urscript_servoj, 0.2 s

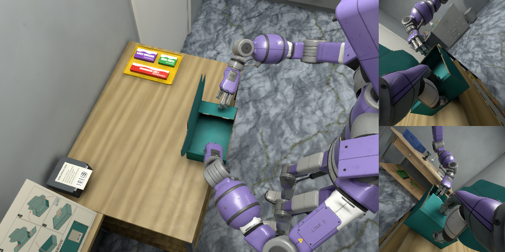R joints 40 38 -26 95 91 -70 -74, 456 -120 952, 21 30 -93, -2 95 31, 47, tips 15 15 124, 24 77 125, 7 79 125, -10 40 66. L joints 52 49 -58 101 81 -46 -56, 449 116 898, 27 -6 -96, -9 99 -9, 4, tips 14 -35 124, 24 -54 126, 6 -55 125, -10 -43 54. Torso joints 510. Base. Camera 379 555 1994, 15 -45 -88, -96 -29 -2
servoj([0.6963, 0.6638, -0.4521, 1.6508, 1.5965, -1.2183, -1.2876]) # right
rq_move(129) # right
set_thumb([0.015, 0.015, 0.124]) # right
set_index([0.024, 0.077, 0.125]) # right
set_middle([0.007, 0.079, 0.125]) # right
set_ring([-0.010, 0.040, 0.066]) # right
servoj([0.9114, 0.8597, -1.0096, 1.7634, 1.4062, -0.8062, -0.9783]) # left
rq_move(244) # left
set_thumb([0.014, -0.035, 0.124]) # left
set_index([0.024, -0.054, 0.126]) # left
set_middle([0.006, -0.055, 0.125]) # left
set_ring([-0.010, -0.043, 0.054]) # left
set_torso([0.510])
set_base([0.000, 0.000, 0.0000])

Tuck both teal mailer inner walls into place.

servoj([0.7157, 0.6298, -0.5125, 1.6653, 1.4987, -1.1948, -1.2322]) # right
rq_move(127) # right
set_thumb([0.015, 0.015, 0.125]) # right
set_index([0.024, 0.079, 0.125]) # right
servoj([0.9086, 0.8523, -1.0142, 1.7429, 1.4152, -0.8121, -0.9849]) # left
rq_move(255) # left
set_thumb([0.016, -0.059, 0.114]) # left
set_index([0.021, -0.043, 0.121]) # left
set_middle([0.005, -0.044, 0.119]) # left
set_ring([-0.010, -0.043, 0.056]) # left
set_base([0.000, 0.000, 0.0001])
